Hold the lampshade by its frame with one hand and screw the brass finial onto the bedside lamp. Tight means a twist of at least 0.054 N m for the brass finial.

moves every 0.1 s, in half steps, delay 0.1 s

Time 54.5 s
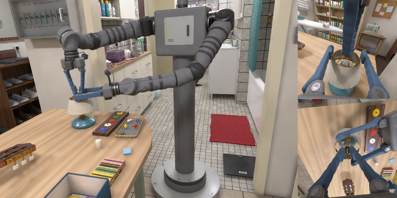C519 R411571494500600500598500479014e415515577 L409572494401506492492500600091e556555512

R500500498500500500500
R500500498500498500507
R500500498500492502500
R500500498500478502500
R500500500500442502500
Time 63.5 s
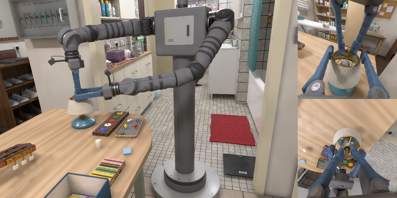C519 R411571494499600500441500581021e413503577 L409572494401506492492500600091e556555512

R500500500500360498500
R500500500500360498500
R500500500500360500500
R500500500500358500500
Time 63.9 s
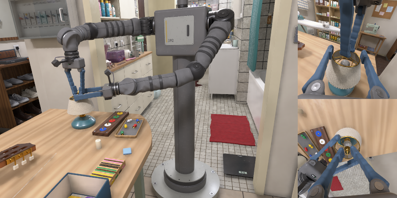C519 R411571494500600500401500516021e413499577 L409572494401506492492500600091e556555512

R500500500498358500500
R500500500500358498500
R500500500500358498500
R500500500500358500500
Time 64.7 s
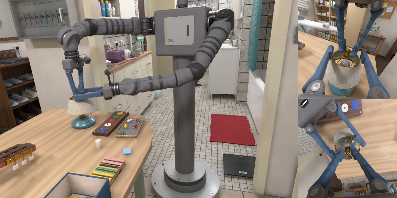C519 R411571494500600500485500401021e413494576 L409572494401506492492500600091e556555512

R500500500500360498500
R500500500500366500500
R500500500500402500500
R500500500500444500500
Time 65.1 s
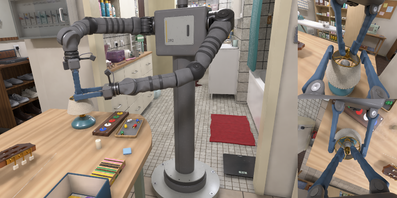C519 R411571494500600500554500416021e414492576 L409572494401506492492500600091e556555512

hold
hold
hold
hold
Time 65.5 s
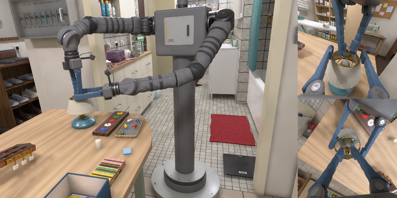C519 R411571494500600500562500422021e414492576 L409572494401506492492500600091e556555512

R498500500500508500491
R498500500500522500500
R500500500500558500500
R500500500500594500500
R500500500500622500500
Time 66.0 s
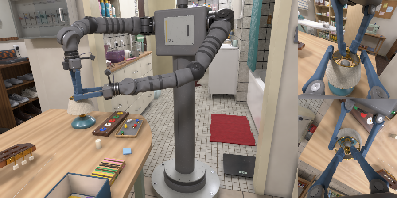C519 R411571494500600500547500412015e414492576 L409572494401506492492500600091e556555512

R500500500500636500500
R500500500500640500500
R500500500500642500497
R500500500500642500500
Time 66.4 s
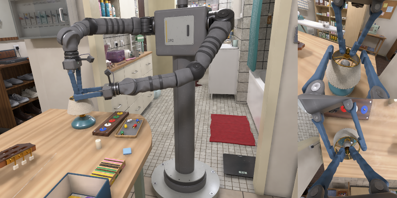C519 R411571494500600500476500403014e413494576 L409572494401506492492500600091e556555512

R500500500500642500500e497522504
R500500500500642500500
R500500500500642500500
R500500500500642500500
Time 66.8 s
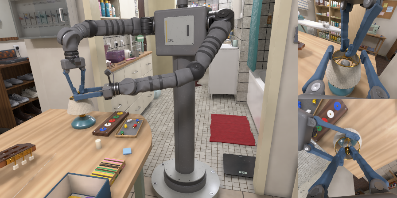C519 R411571493500600500414500449014e413498577 L409572494401507492492500600091e556555512

R500500502500642500500
R500500502500642500500
R500500502500642500500
R500500500502642500500
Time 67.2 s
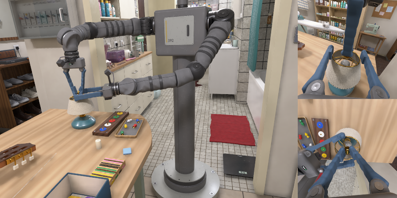C519 R411571493500600499403500525014e413500577 L409572494401506492492500600091e556555512

R500500500502642500500
R500500500502640500500
R502500500500640500500
R502500500500642500500
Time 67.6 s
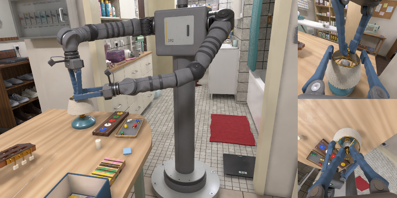C519 R411571494500600500450500586014e413503577 L409572494401506492492500600091e556555512

R502500500500642500500
R502500500500642500500
R502500500500642500500
R502500500500642500500
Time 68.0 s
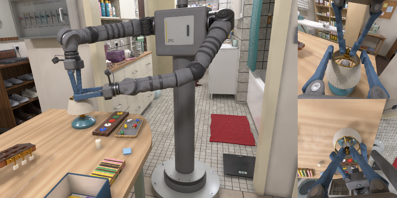C519 R411571494500600500526500597014e413507577 L409572494401506492492500600091e556555512

R502500500500642500500
R502500500500642500500
R500500500500640500500
R500500500500640498500e507532495
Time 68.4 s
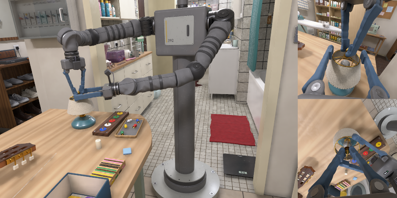C519 R411571494499600500587500549014e414510577 L409572494401506492492500600091e556555512

R500500498500634498500
R500500498500598500500
R500500500500556500500
hold
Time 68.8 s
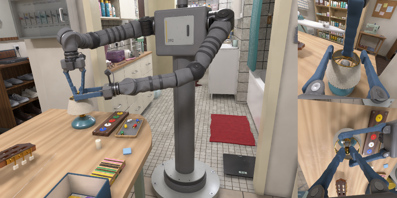C519 R411572494500600500599500485014e415514577 L409572494401506492492500600091e556555512

hold
hold
hold
R500500500500492500507
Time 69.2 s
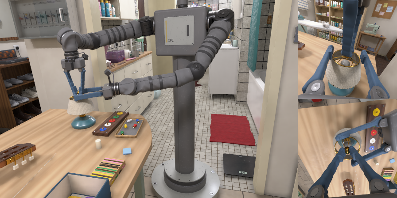C519 R411572494500600500598500479014e415515577 L409572494401506492492500600091e556555512

R500500500500478500500
R500500500500444500500
R500500500500406500500
R500500498500380500500
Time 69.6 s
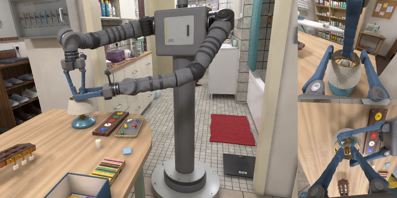C519 R411572494500600500600500496021e415514577 L409572494401506492492500600091e556555512

R500500500500366500500
R500500500500362500500
R498500500500362500500
R500500500500362500500
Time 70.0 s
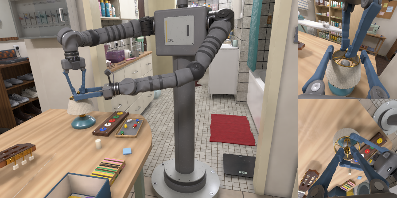C519 R411571494500600500570500571021e414509577 L409572494401506492492500600091e556555512

R500500500500360500500
R500500500498360500500
R500500500500360498500
R498500500500360498500
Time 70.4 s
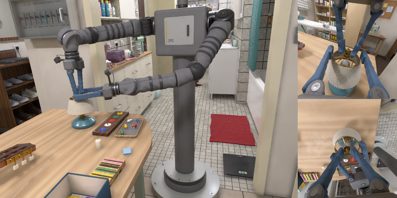C519 R411572494500600500500500600021e413505577 L409572494401506492492500600091e556555512

R500500500500360500500
R500500500498360500500
R500500500498362500500
R500500500500362500500
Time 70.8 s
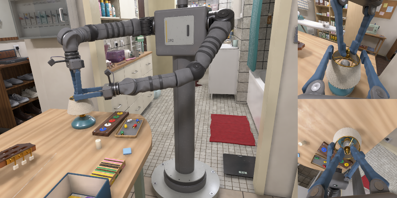C519 R411572494500600500437500577021e413503577 L409572494401506492492500600091e556555512

R498500500500362500500
R500498500500360500500
R500500500500360500500
R500500500500360500500
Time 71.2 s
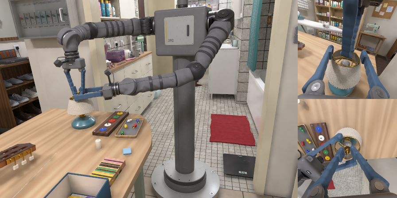C519 R411571494500600500400500502021e413499577 L409572494401506492492500600091e556555512

R500500500500360500500
R500500500500360498500
R500500500500360498500
R500500500500362500500
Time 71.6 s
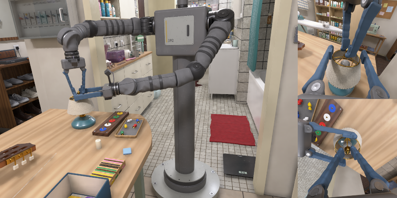C519 R411572494500600500428500431021e413496577 L409572494401506492492500600091e556555512

R498500498500362500500
R500500500500360500500
R500500500500368500500
R500500500500404500500
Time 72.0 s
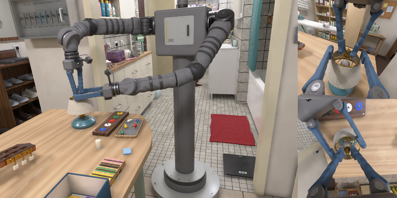C519 R411572494500600500496500400021e414494576 L409572494401506492492500600091e556555512

R500500500500446500500
hold
hold
hold
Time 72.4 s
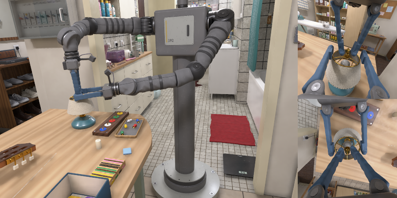C519 R411572494500600500520500402021e414493576 L409572494401506492492500600091e556555512

hold
R500498500500508500491 L500506500
R500498500500522500500 L500508500
R500498500500558500500
R500500500500596500500 L500510500
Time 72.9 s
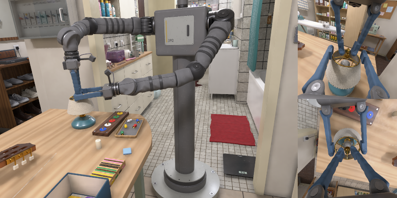C519 R411571494500600500513500401020e414493576 L409572494401506492492500600091e556555512

R500500500500624500500 L500510500500500498500
R500500500500638500500
R500500500500642500500
R500500500500644500497
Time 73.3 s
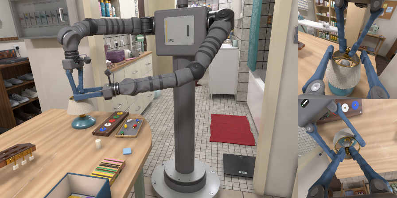C519 R411571493500600500458500409014e413495576 L409572494401506492492500600091e556555512

R500500500500644500500
R500500502500644500500
R500500502500644500500e497524506
R500500502500644500500
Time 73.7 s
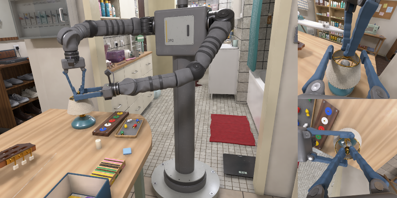C519 R411571493500600500406500467014e413497576 L409572494401506492492500600091e556555512

R500500502500644500500
R500500500500644500500
R500502500500644500500
R500502500500644500500
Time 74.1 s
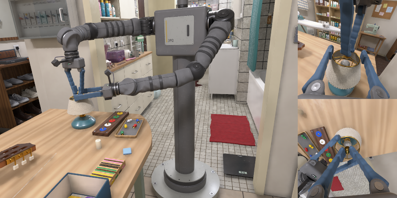C519 R411571494500600500416500554014e413501577 L409572494401506492492500600091e556555512

R500502500500644500500
R500502500500644500500
R500502500500644500500
R502500500500644500500
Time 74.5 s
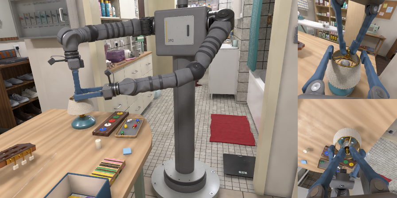C519 R411571494499600500480500598013e413505577 L409572494401506492492500600091e556555512

R500500500500644500500
R500502500500644500500
R500502500500644500500
R500502500500638500500
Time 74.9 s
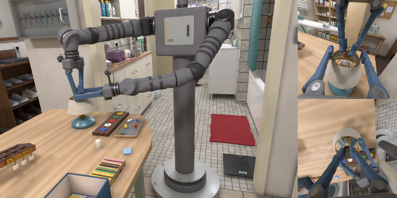C519 R411571494499600500556500583014e414508577 L409572494401506492492500600091e556555512

R500502500500600500500
R500504500500558500500
hold
hold
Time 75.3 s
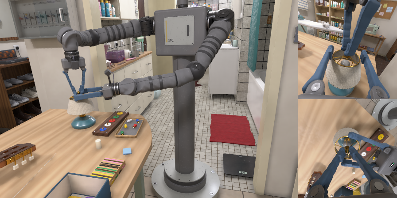C519 R411571493499600500590501543013e414510577 L409572494401506492492500600091e556555512

hold
hold
R500504502500506498495
R500504502500516498500
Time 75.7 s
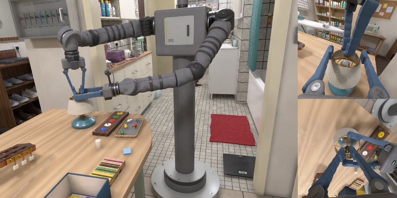C519 R411571493499600500592501540013e414510577 L409572494401506492492500600091e556555512

R500504502502538498500
R500504500502556498500
R500504500500570498500
R500504500500576500500
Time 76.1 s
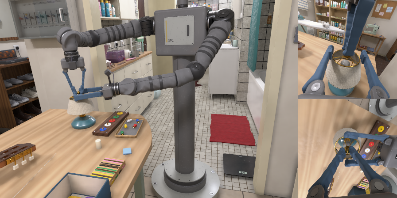C519 R411571494500600500599500515013e414511577 L409572494401506492492500600091e556555512

R500504500500578500500
R500504500500574500500
R500504500500554500500
hold
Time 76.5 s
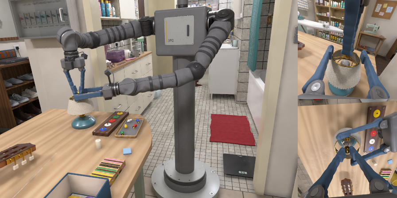C519 R411571494500600500597500475013e415514577 L409572494401506492492500600091e556555512

hold
hold
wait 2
R500500500
hold
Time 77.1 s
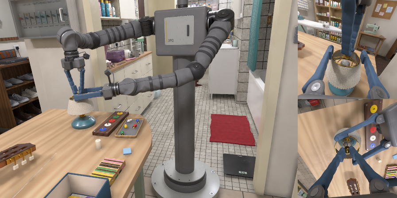C519 R411571494500600500595500470012e415514577 L409572494401506492492500600091e556555512

hold
hold
R500500500500500500500
hold
hold
hold
R500500500500500500511
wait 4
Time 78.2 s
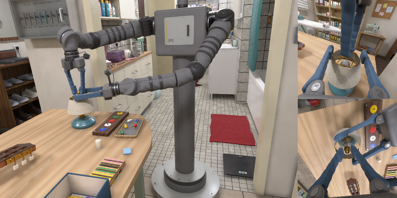C519 R411571494500600500595500470024e415514577 L409572494401506492492500600091e556555512

hold
R498504500500492500497
R500506500500480498500
R500506500502448498500
R500502500500416500500
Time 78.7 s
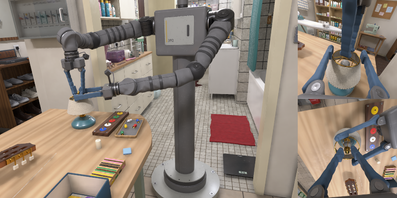C519 R411571494501600500598499480024e415514577 L409572494401506492492500600091e556555512

R500500500500390500500
R500502500500386500500
R500500500500416500500
R500502500500452500500
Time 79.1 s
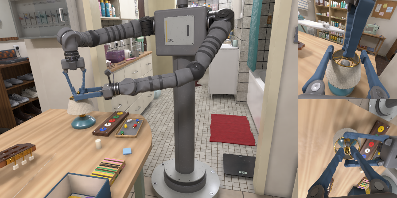C519 R411571494500600501593499537021e414510577 L409572494401506492492500600091e556555512

R498500500
hold
hold
hold
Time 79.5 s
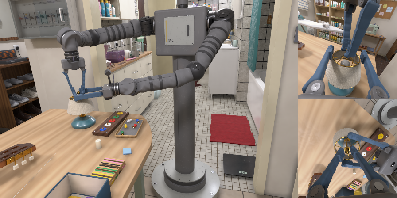C519 R411571494500600501589500545021e414510577 L409572494401506492492500600091e556555512

R500502498500508500488
R500502498500518500500
R500502500500538500500
R500502500500554500500
R500500500500566500500
